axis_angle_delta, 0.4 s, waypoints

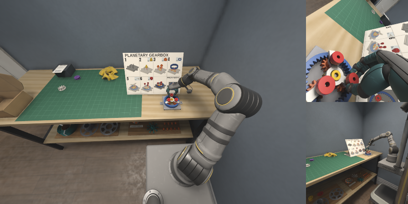R 501 2 64, 0 0 -100, 31 95 0, 17, tips 11 23 104, 21 52 105, 6 53 105. Base. Camera 15 155 615, 61 -2 -79, -4 -100 0

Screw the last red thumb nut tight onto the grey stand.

position: -0.1 0.0 0.0; rotation: 0.00 0.00 -1.00 54.7; gripper: 0.2; thumb: 0.5 2.5 -0.9; index: -0.2 -1.1 -0.4; middle: -0.1 -1.0 -0.5
base: 0.0 0.0 0.0
